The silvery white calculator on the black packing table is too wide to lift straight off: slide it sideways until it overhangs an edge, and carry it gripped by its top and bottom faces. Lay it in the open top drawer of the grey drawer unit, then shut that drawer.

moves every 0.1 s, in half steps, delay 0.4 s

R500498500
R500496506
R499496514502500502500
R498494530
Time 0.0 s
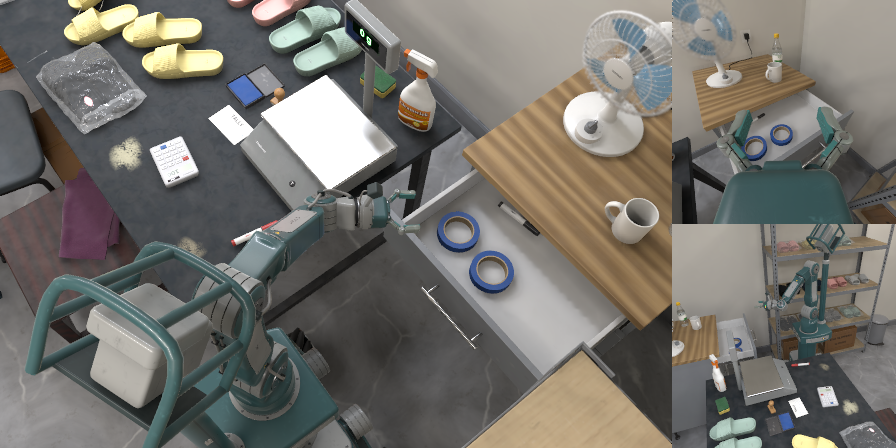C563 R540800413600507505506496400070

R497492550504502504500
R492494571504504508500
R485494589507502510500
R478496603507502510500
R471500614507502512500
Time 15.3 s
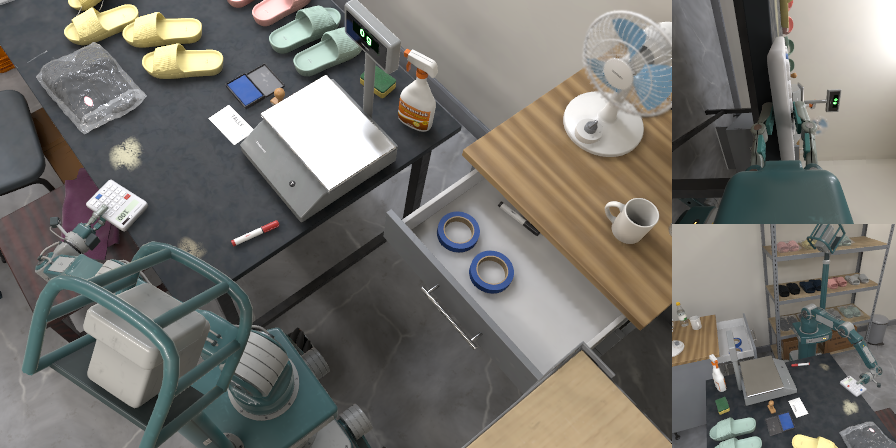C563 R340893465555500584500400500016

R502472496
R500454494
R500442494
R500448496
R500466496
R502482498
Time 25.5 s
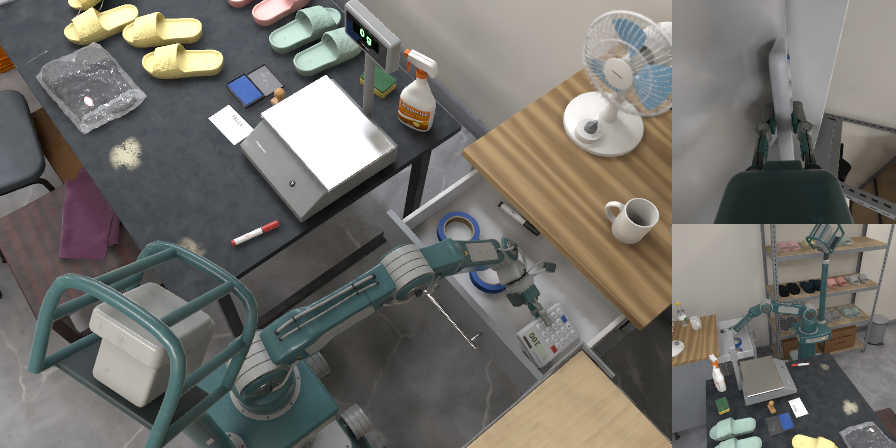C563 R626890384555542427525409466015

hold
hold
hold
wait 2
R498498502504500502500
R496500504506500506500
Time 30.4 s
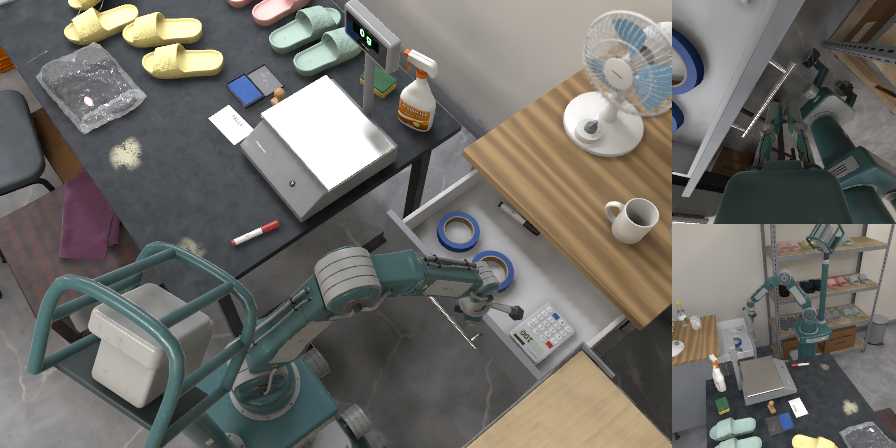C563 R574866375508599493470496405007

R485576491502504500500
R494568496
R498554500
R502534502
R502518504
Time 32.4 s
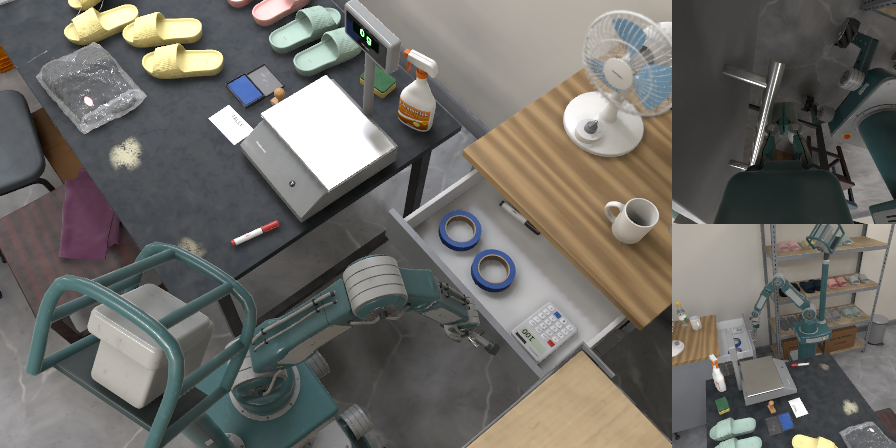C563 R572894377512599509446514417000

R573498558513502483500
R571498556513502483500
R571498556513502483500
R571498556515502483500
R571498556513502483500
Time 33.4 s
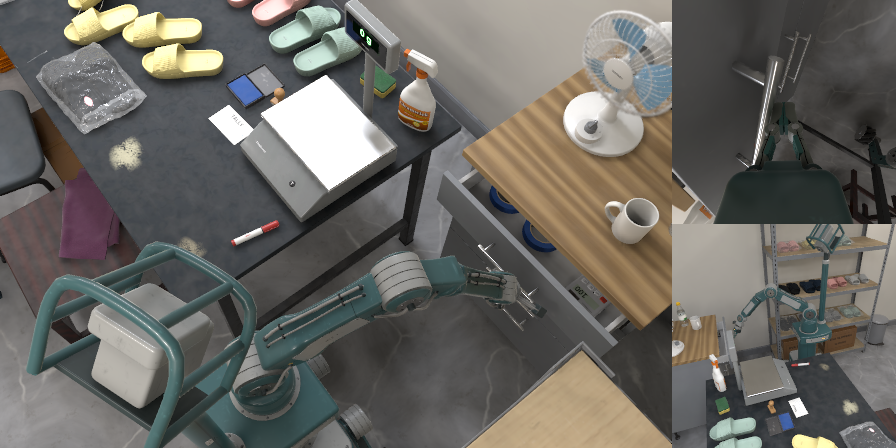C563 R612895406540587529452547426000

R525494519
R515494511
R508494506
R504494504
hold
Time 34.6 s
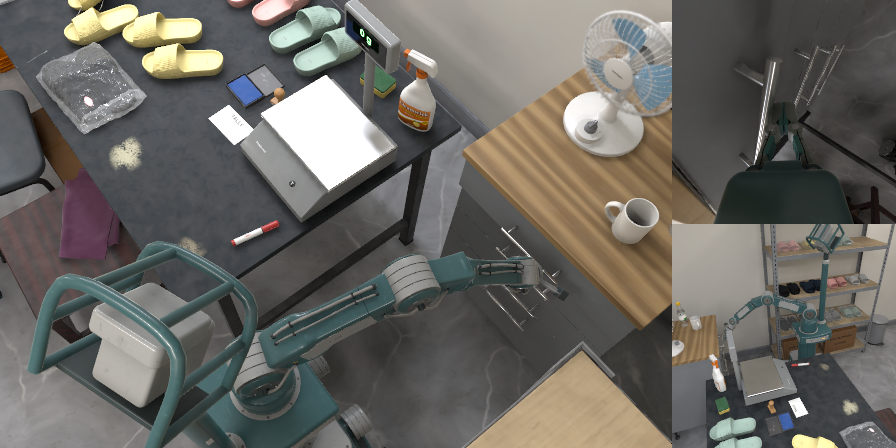C563 R627895418545583534454554429000

R506496506
R506498506
R504498506
R506498508
R506496508
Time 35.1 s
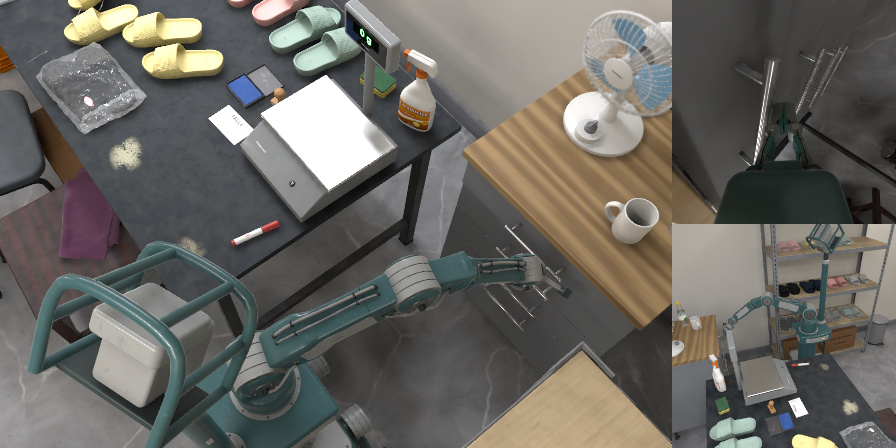C563 R629895420545583534454554430000

R508496508
R498496498
R496494498
hold
hold
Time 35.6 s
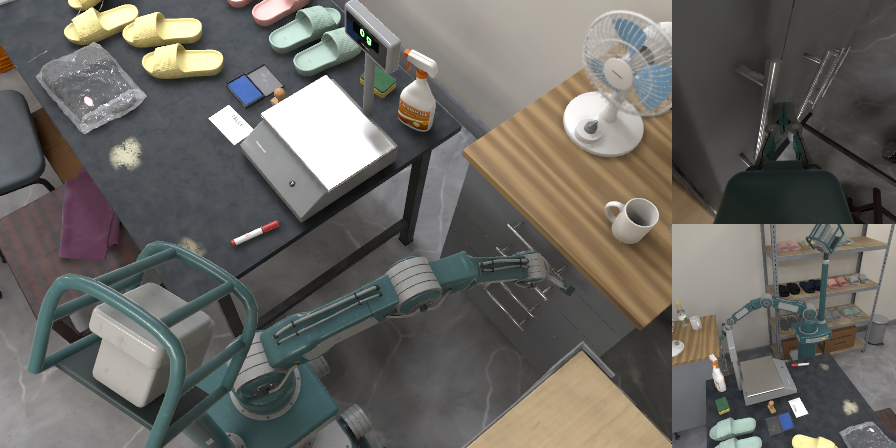C563 R631895421545583533454554429000

hold
hold
R494496494500500500510
R485494489
R473492480
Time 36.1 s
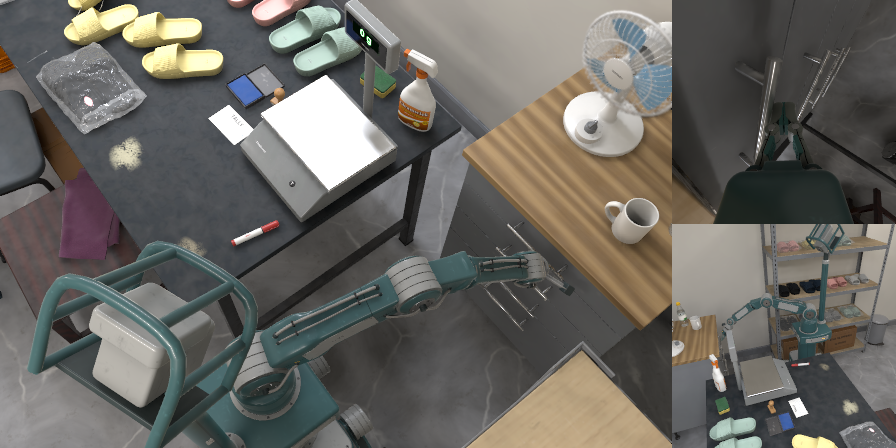C563 R631895421545583534454554429000

R462490472498498502522
R452484463496498504500
R441478457494498506532
R437472454492498508500
R437468452491498511531
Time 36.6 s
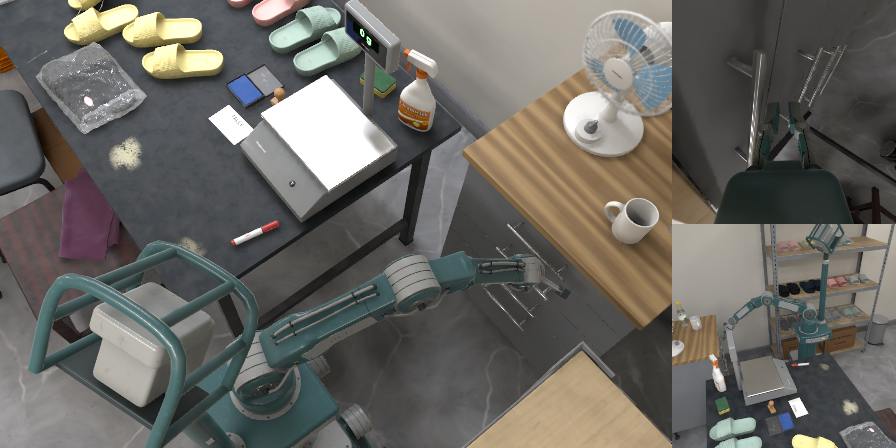C563 R627895418545583534454554429012

R443470455491500511500
R450474463492500508512
R464482474494498506500
R477488483496498504500
R487492491
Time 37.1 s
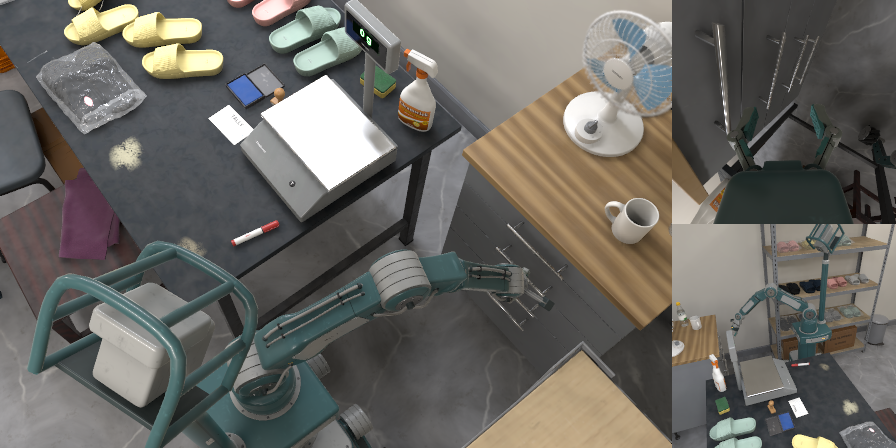C563 R612888406539588529452546425064

hold
hold
R500498500
hold
hold
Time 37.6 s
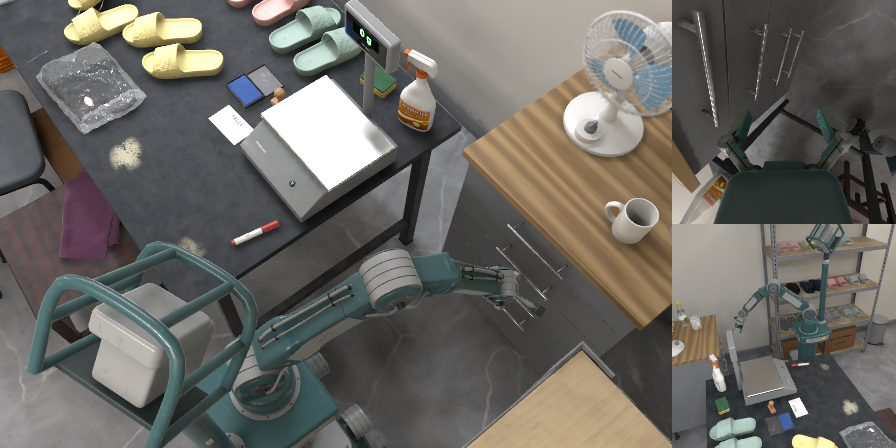C563 R605885401535590526451542424070

hold
hold
hold
hold
hold
hold
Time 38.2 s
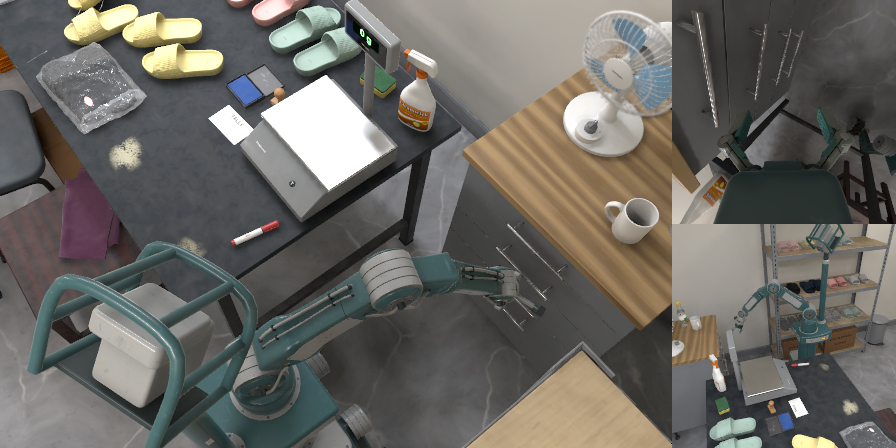C563 R605885401535590526451541424070

hold
hold
hold
hold
hold
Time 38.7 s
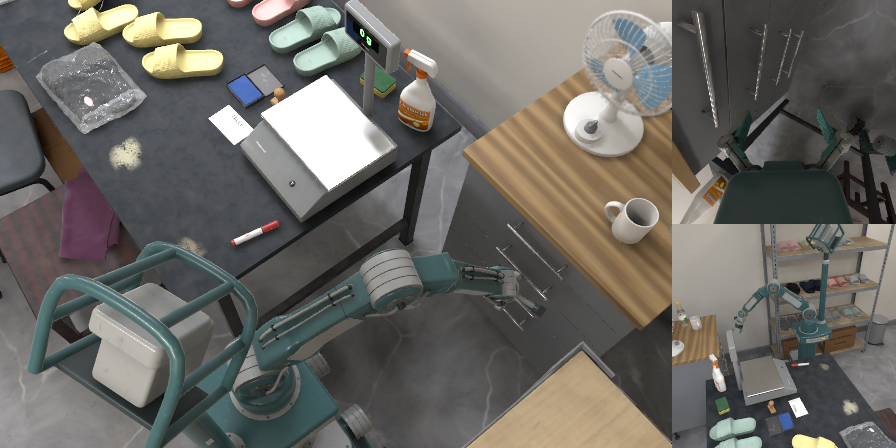C563 R605885401535590526451541424070

done
